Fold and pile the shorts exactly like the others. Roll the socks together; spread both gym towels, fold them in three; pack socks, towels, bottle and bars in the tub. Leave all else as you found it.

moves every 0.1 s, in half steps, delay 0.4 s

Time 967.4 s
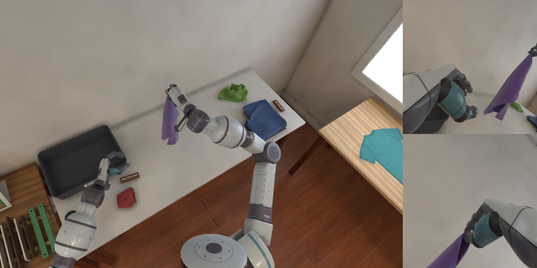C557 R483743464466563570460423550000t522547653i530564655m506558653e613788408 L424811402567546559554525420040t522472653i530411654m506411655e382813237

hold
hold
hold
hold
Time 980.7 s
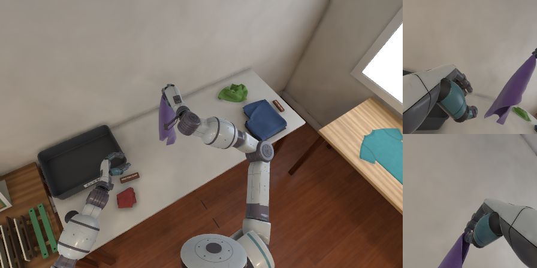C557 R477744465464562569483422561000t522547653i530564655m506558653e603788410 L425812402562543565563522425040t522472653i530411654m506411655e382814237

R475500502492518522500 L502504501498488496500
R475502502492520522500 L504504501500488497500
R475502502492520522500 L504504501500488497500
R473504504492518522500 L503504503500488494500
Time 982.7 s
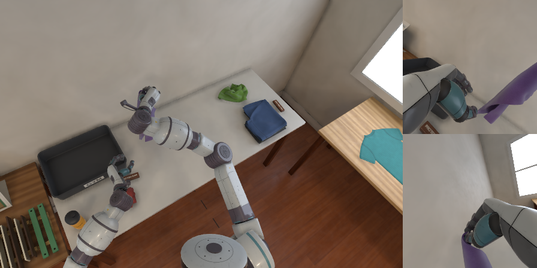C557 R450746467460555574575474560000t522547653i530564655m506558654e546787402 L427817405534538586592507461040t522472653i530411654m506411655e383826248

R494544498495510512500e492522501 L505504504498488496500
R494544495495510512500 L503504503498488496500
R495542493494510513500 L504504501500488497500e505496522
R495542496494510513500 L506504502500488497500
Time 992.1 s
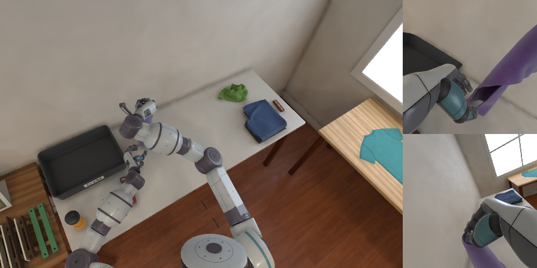C557 R446765466462553576589500545000t522547653i530564655m506558654e537798400 L437849439540547579589500455045t521475653i530409654m506409655e393838282

hold
hold
hold
hold
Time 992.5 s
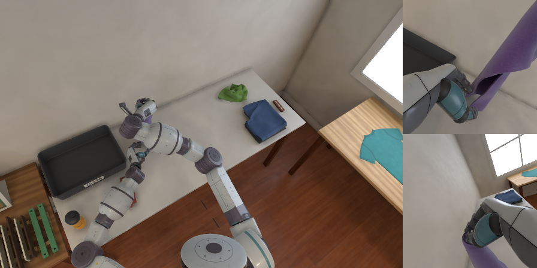C557 R446765466462553576589500545000t522547653i530564655m506558654e537798400 L440859449546550573585500447045t521475653i530409654m506409655e397839289

hold
hold
hold
hold
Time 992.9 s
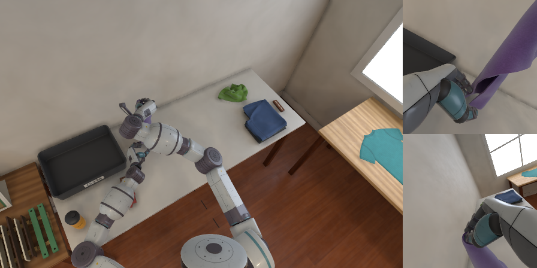C557 R445765466462553576589500545000t522547653i530564655m506558654e537798400 L440859450546550573585500447045t521475653i530409654m506409655e397839289

hold
hold
hold
hold
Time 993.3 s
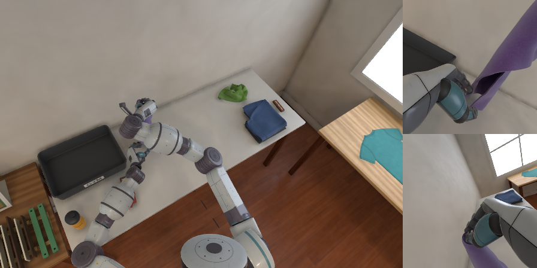C557 R446765466462553576589500545000t522547653i530564655m506558654e537798400 L440859450546550573585500447045t521475653i530409654m506409655e397839289

hold
hold
hold
hold
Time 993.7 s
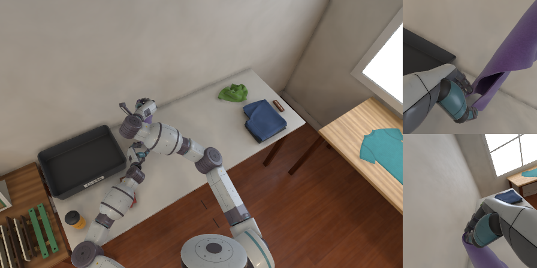C557 R445765466462553576589500545000t522547653i530564655m506558654e537798400 L440859450546550573585500447045t521475653i530409654m506409655e397839289

hold
hold
hold
L508504506t500497500i500502500m500504500
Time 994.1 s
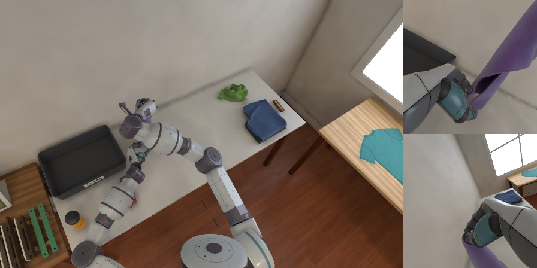C557 R445765466462553576589500545000t522547653i530564655m506558654e537798400 L440859450546550573585500447045t521475653i530409654m506409655e397839289

L515510510t500495500i500504500m500505500
L521514513m500505500
L520512514t500501500i500500501m500501500
L517512514t500496500i500502500m500502500
L513512516t499500500i500501500m500501500
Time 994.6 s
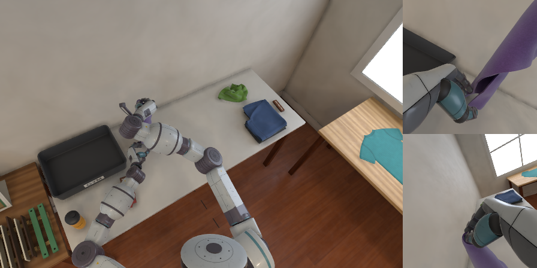C557 R445765466462553576589500545000t522547653i530564655m506558654e537798400 L441859451546550573585500447042t522473653i530410654m506411655e397839289

L513514519t500498500i500503500
L514514520t500494499i500506499m500503499e513504522
L512514520t500499500i500501500m499500500
L513512519t500501500m500499500
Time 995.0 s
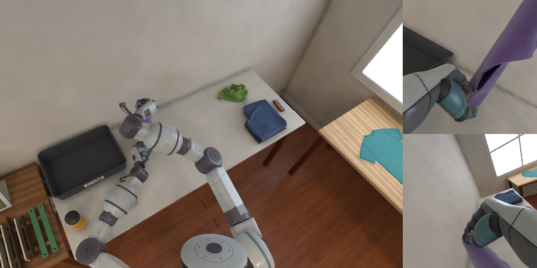C557 R446765466462553576589500545000t522547653i530564655m506558654e537798400 L444862453546550573585500447037t522471653i530412655m506414655e400842293

L509508511
hold
hold
L500500500
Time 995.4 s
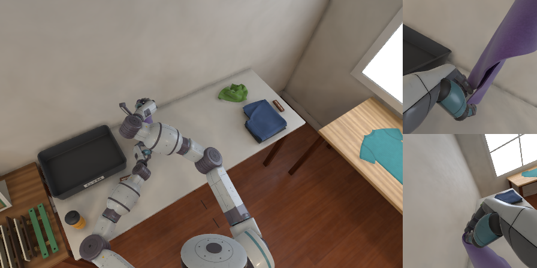C557 R446765466462553576589500545000t522547653i530564655m506558654e536798400 L447865458546550573585500447030t521467653i530417654m506416654e402843297

hold
Lt500498500i500503500m500503500
L499500502t500496500i500505500m500505500
L496500502i500505500
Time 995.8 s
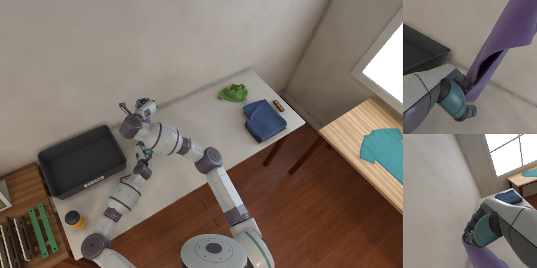C557 R445765466462553576589500545000t522547653i530564655m506558654e536798400 L448866459546550573585500447034t521469653i530415655m506415654e403844298

L496500502t500497500i500505500m500505500
L496500502t500497500i500505500m500505500
Lt500497500i500505500m500505500
L499500502t500497500i500505500m500505500
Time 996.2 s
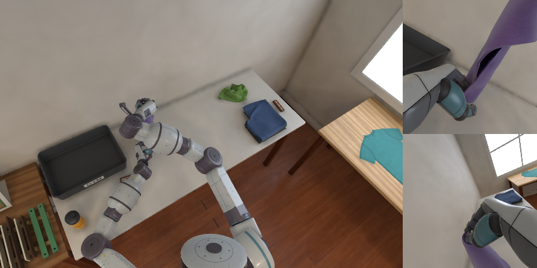C557 R446765466462553576589500545000t522547653i530564655m506558654e537798400 L448866459546550573585500447028t521466653i530419655m506418654e404844299

L497500503t500497500i500505500m500505500
L496500502t500496500i500505500m500505500
L496500502t500496500i500505500m500505500
Lt500496500i500506500m500505500
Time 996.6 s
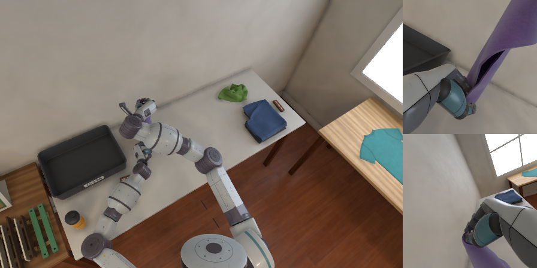C557 R445765466462553576589500545000t522547653i530564655m506558654e537798400 L447866459546550573585500447018t522463653i530425655m506424654e404844299

Lt500496500i500506500m500505500
Lt500496501i500506500m500505500
Lt500496500i500506499m500505500
Lt500494500m500505500
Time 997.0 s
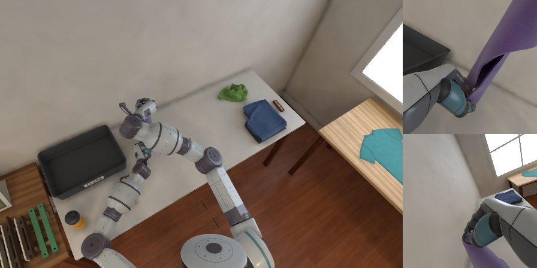C557 R445765466462553576589500545000t522547653i530564655m506558654e537798400 L446866460546550573585500447008t522459653i530431655m506430655e404844299

Lt500492499
Lt500488497i500510497m500503498
Lt501478492i499517493m500506496
Lt502470488i498522491m501509495
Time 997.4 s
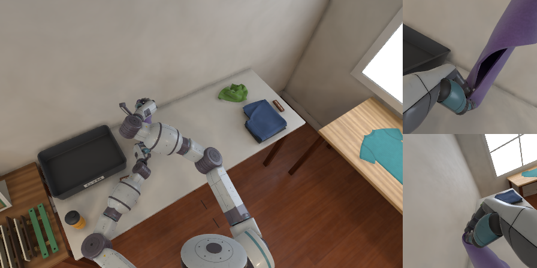C557 R446765466462553576589500545000t522547653i530564655m506558654e537798400 L446866460546550573585500447000t522457654i530435655m506436655e404844299

hold
hold
hold
hold
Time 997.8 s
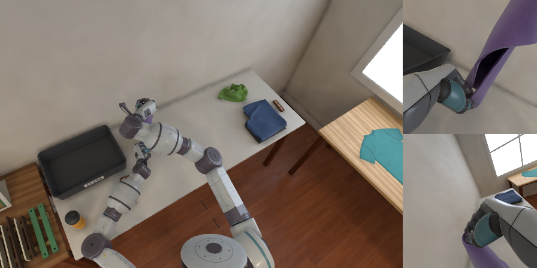C557 R445765466462553576589500545000t522547653i530564655m506558654e537798400 L446866460546550573585500447000t522456654i530438655m506440653e404844299

hold
hold
hold
R499498510497498500500 L510496488
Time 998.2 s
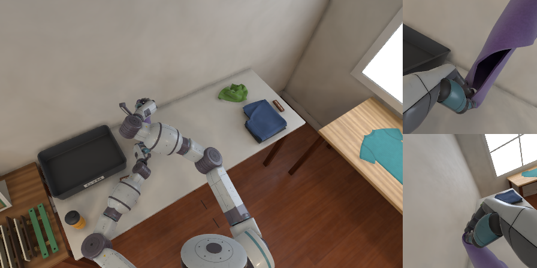C557 R445765466462553576589500545000t522547653i530564655m506558654e537798400 L446866460546550573585500447000t523455654i534439655m507441653e404844299

R497498519496496499500 L519492474497498500500e492492491
R498496524495496496500 L527488465496496502500e491488489
R498496524495496496500 L531484461496496502500e492492491
R497500529494496498500 L536486455496496502500e490494487
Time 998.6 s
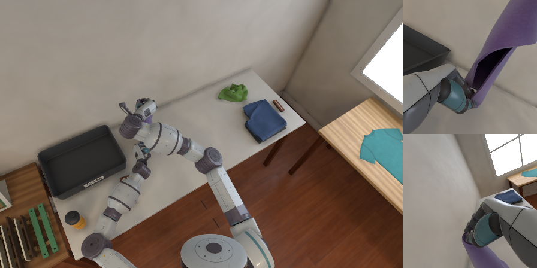C557 R445765466462553576589500545000t522547653i530564655m506558654e537798400 L446866460546550573585500447000t523455654i534439655m507441653e404844299

R495502533494494498500 L540482453495496503500e491490489
R494504535495494496500 L543476450495496503500e492486494
R496506536494494495500 L545472447495496503500e492484494
R496510536493494496500 L547466445493496502500e494480498
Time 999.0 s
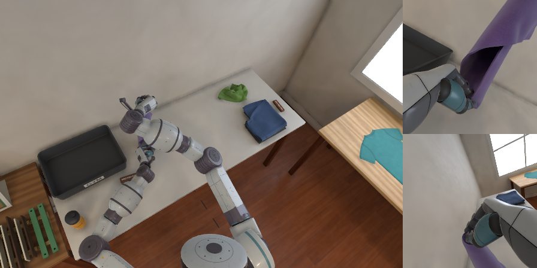C557 R445764471461557572588500548000t522547653i530564655m506558654e536796399 L452863452544552573586499449000t523455654i534439655m507441653e402843296

R496514536493494496500 L548462444493494502500e496476502
R497520537493494496500 L550458445492494503500e498474506
R499522536493494496500 L548456447492496503500e501468511
R501524533493492496500 L549452449492496503500e503464515
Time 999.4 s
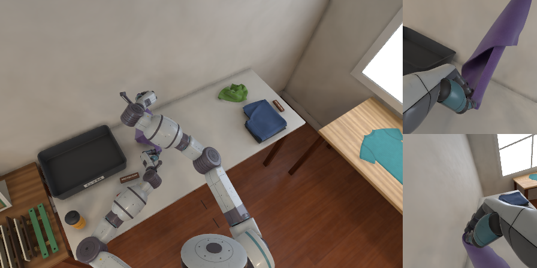C557 R443766479460562568586499551000t522547653i530564655m506558654e534794398 L461858441540555573588500453000t523455654i534439655m507441653e400841294

R499526528494492495500 L547448451495496503500e506464518
R501528527494494495500 L545446454495496503500i495518492e507460522
R500530524493494496500 L541448459493494502500e509460523
R502530523493494496500 L537450463492496503500e512462526
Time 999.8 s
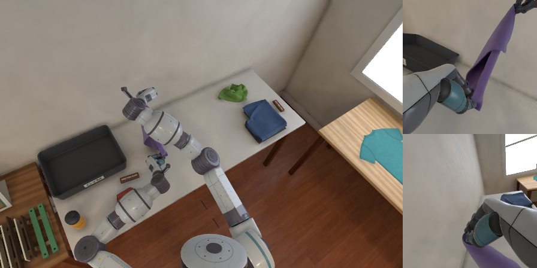C557 R443771487459567562583500555000t522547653i530564655m506558654e532793396 L471850429535560572590499457000t523455654i534439655m507441653e399836295

R504528520494496498500 L536452467495496503500e513462524
R503532515495496496500 L532456472495496503500e513464524
R504526514497496497500 L528458477493496502500e513464522
R504526511497496497500 L524464478e513470519
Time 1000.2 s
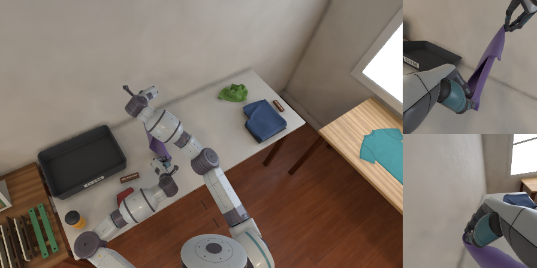C557 R443777492459572556580500559000t522547653i530564655m506558654e532793396 L479838419531563571592499461000t520455654i527438654m507442653e401828299

R503518508496496499500 L520468483496498502500
R502512504 L512482489
L505492497
hold
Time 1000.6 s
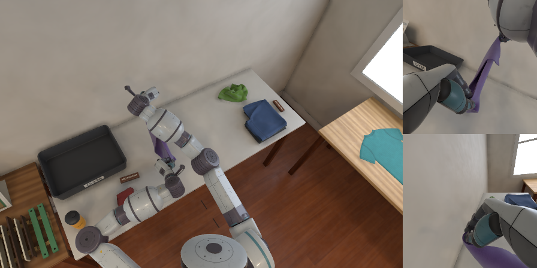C557 R444784495460576552579500562000t522547653i530564655m506558654e532795397 L485829414528566570593499463000t520455654i526438654m507442653e403820304

hold
hold
hold
hold
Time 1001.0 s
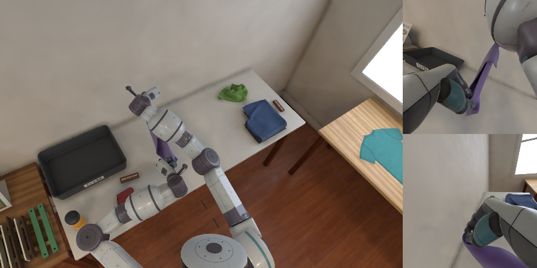C557 R444786495459577549578500563000t522547653i530564655m506558654e533797398 L487826412527567569593500464000t520455654i526438654m507442653e405817306

hold
hold
hold
hold
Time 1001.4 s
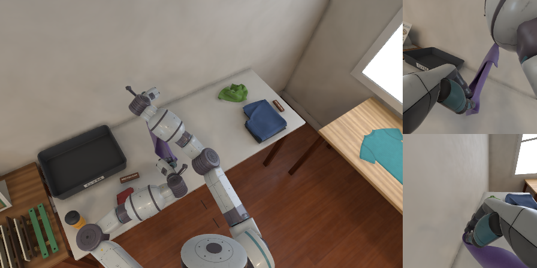C557 R444786495459577549578500563000t522547653i530564655m506558654e533797398 L487826412527567569593500464000t520455654i526438654m507442653e405817306

hold
hold
hold
hold
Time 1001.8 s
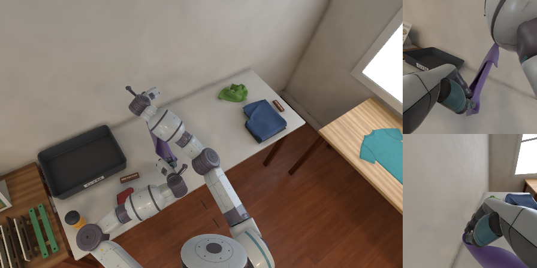C557 R444786495459577549578501563000t522547653i530564655m506558654e533797398 L487826412527567569593500464000t520455654i526438654m507442653e405817306

hold
B500497500
B500492500
B501487500
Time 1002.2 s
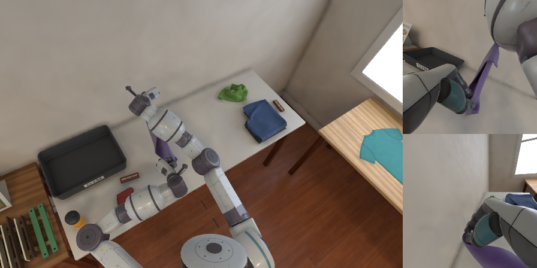C557 R444786495459577549578501563000t522547653i530564655m506558654e533797398 L487826412527567569593500464000t520455654i526438654m507442653e405817306

B501482500
B501477500
B501473501
B501469501
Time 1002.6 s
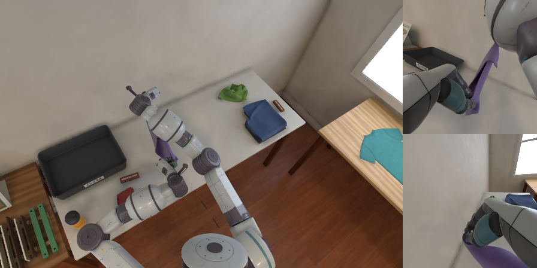C557 R445786496459577549578500563000t522547653i530564655m506558654e534797398 L488826413527567569593499464000t520455654i526438654m507442653e406817307

B501467501
B501465500
B501463500
R500500503 B501462501
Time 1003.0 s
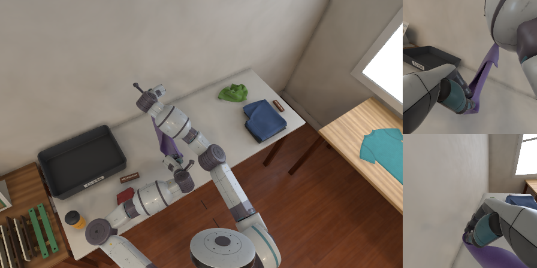C557 R453786502459577549577500563000t522547653i530564655m506558654e541797404 L496826419527567569594499465000t520455654i526438654m507442653e413817312

B501463501
B501464501
B501466500
B501468501
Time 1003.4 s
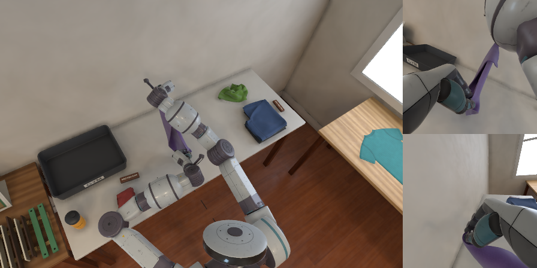C557 R466786511459577549577500563000t522547653i530564655m506558654e553797412 L509826428527567569594499465000t520455654i526438654m507442653e425817320

B501472500
B501475500
B501479500
B501484501
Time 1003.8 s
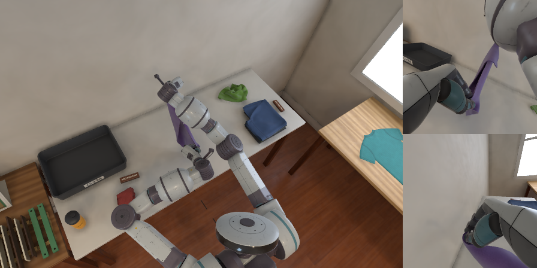C557 R478786519459577549577501563000t522547653i530564655m506558654e566797421 L521826437526567569594500465000t520455654i526438654m507442653e438817329

B500490500
B500495500
hold
hold
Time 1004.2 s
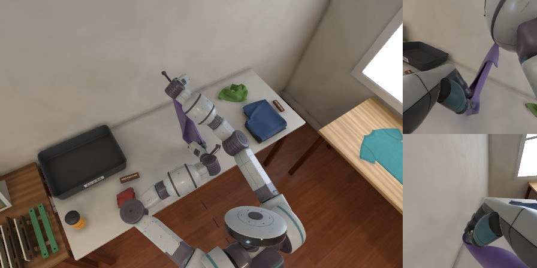C557 R486786525459577549577501564000t522547653i530564655m506558654e574797428 L529826443526567569594500465000t520455654i526438654m507442653e447817335

L501502498
hold
hold
hold
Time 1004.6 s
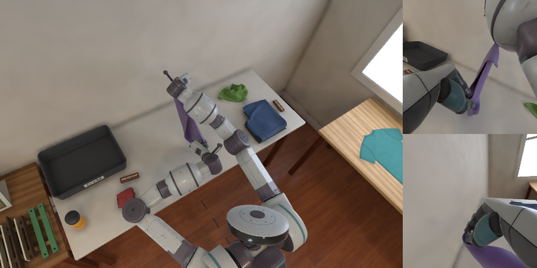C557 R487786526459577549577501564000t522547653i530564655m506558654e577797429 L530826444526567569594500465000t520455654i526438654m507442653e449817337

hold
R500500500500500500500 L500500500500500500500
R500500500
hold
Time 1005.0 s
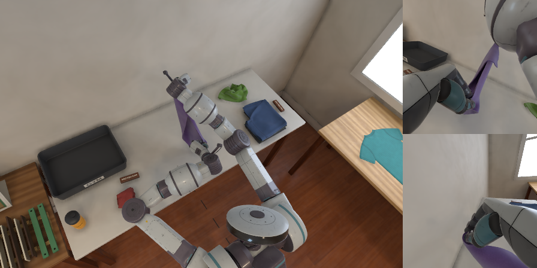C557 R487786526459577549577501564000t522547653i530564655m506558654e576797429 L530826444526567569594500465000t520455654i526438654m507442653e449817337

hold
hold
hold
hold
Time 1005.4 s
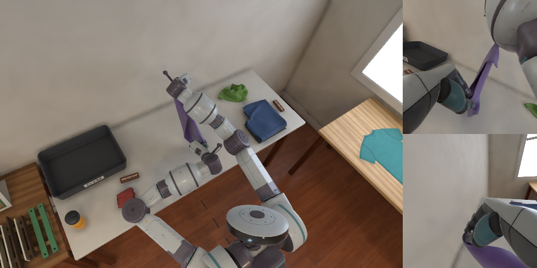C557 R487786526459577549577500564000t522547653i530564655m506558654e577797429 L530826444526567570594499465000t520455654i526438654m507442653e449817337

hold
hold
hold
hold
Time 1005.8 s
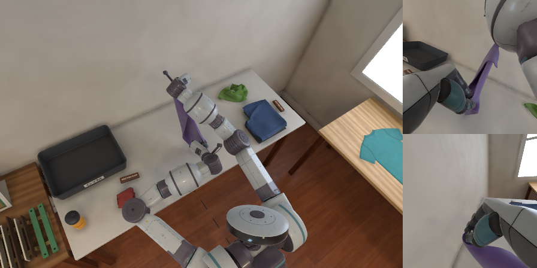C557 R487786526459577549577500564000t522547653i530564655m506558654e577797429 L530826444526567570594499465000t520455654i526438654m507442653e449817337

hold
hold
hold
hold
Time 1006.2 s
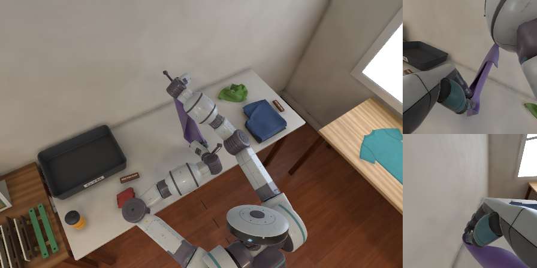C557 R487786526459577549577500564000t522547653i530564655m506558654e577797429 L530826444526567570594499465000t520455654i526438654m507442653e449817337

hold
R505498507500498500500 L484496491499502504500
R509500511498498499500 L467490483498506506500
R512500513498498499500 L456486478498508509500e469486453
